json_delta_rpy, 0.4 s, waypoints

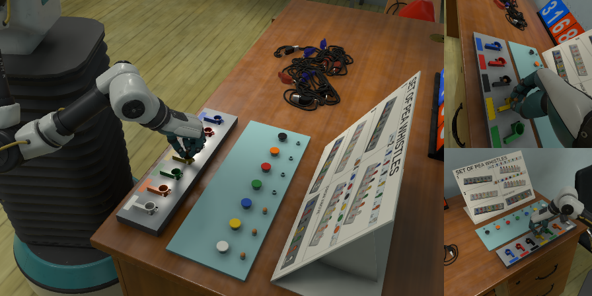R 441 -256 54, 3 2 -100, 87 48 3, 3, tips 15 38 125, 24 56 125, 7 56 125, -10 41 62, -21 39 57. Camera 570 -971 701, -5 75 -66, 100 7 0

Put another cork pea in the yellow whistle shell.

{"arm": {"position": {"x": -0.4, "y": -0.4, "z": -2.1}, "rotation": {"roll": 0.0, "pitch": 0.1, "yaw": 0.0}, "grip": 0.17, "thumb": {"thumb_x": -0.4, "thumb_y": -8.0, "thumb_z": 0.2}, "index": {"index_x": 0.1, "index_y": 8.0, "index_z": 0.1}, "middle": {"middle_x": 0.0, "middle_y": 8.2, "middle_z": 0.2}, "ring": {"ring_x": 0.0, "ring_y": 0.0, "ring_z": 1.0}, "little": {"little_x": 0.0, "little_y": 0.0, "little_z": 1.0}}}
